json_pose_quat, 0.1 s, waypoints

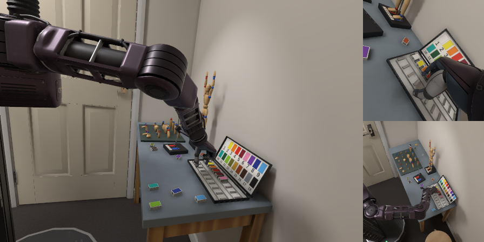R 594 -197 41, 1 -1 -100, 99 11 1, 25, tips 13 13 105, 13 65 106, 6 36 62, -8 34 55, -18 33 50. Base. Camera 177 -667 345, 52 83 -22, 86 -50 12
{"arm": {"position": [0.594, -0.197, 0.041], "rotation": [0.004, 0.669, 0.743, 0.000], "gripper": 0.025, "thumb": [0.013, 0.013, 0.105], "index": [0.013, 0.065, 0.106], "middle": [0.006, 0.036, 0.062], "ring": [-0.008, 0.034, 0.055], "little": [-0.018, 0.033, 0.050]}, "base": [0.000, 0.000, 0.000]}

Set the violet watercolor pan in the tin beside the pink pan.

{"arm": {"position": [0.588, -0.147, 0.041], "rotation": [0.002, 0.577, 0.817, 0.000], "gripper": 0.024, "thumb": [0.013, 0.013, 0.104], "little": [-0.018, 0.032, 0.050]}, "base": [0.000, -0.001, 0.000]}
